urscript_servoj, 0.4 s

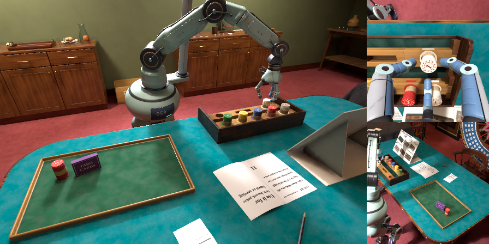R joints -52 43 76 -9 56 8, 345 478 99, -1 0 -100, 65 76 -1, 54, tips 0 -35 146, 31 18 146, -30 18 146. Torso joints 218. Base. Camera 1025 -402 558, -76 41 -51, 48 88 -2
servoj([-0.9129, 0.7487, 1.3245, -0.1589, 0.9735, 0.1326])
rq_move(158)
set_thumb([0.000, -0.035, 0.146])
set_index([0.031, 0.018, 0.146])
set_middle([-0.030, 0.018, 0.146])
set_torso([0.218])
set_base([0.000, 0.000, 0.0000])

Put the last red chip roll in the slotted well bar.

servoj([-0.8408, 0.5624, 1.5650, -0.1563, 0.9126, 0.0672])
rq_move(157)
set_index([0.031, 0.017, 0.146])
set_middle([-0.031, 0.018, 0.146])
set_base([0.000, 0.000, -0.0003])
